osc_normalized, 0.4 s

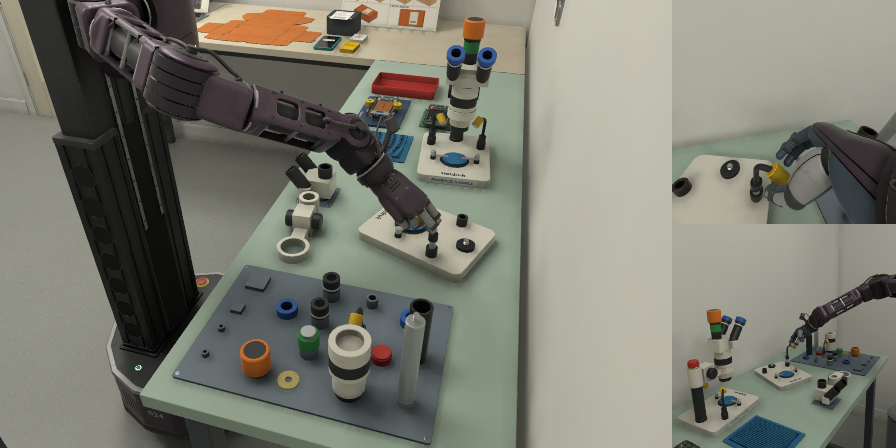R 664 -197 117, 31 43 -85, 77 -63 -4, 31, tips 13 17 105, 20 61 106, 5 61 105, -9 34 52, -18 33 47. Base. Camera 732 -965 651, -23 78 -59, 96 28 0

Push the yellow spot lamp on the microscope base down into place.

[0.001, 0.002, 0.043, 0.000, 0.000, 0.000, 0.25, 0.000, 0.000, 0.000, 0.000, 0.000, 0.000, 0.006, -0.001, 0.002, 0.000, 0.000, 0.006, 0.000, 0.000, 0.000, 0.000, 0.000, 0.000]
